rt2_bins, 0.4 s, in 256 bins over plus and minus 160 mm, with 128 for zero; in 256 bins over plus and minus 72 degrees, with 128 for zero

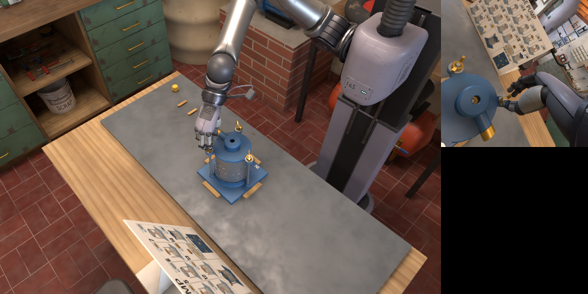R 576 -160 1054, -1 -1 -100, 94 35 -2, 17, tips 12 25 105, 20 54 105, 5 54 105, -8 34 55. Base. Camera 937 291 1755, -41 -47 -78, -73 68 -3

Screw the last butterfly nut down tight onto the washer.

0 128 127 128 128 128 206 204 128 128 128 128 128 128 128 128 128 128 128 128 128 128 128
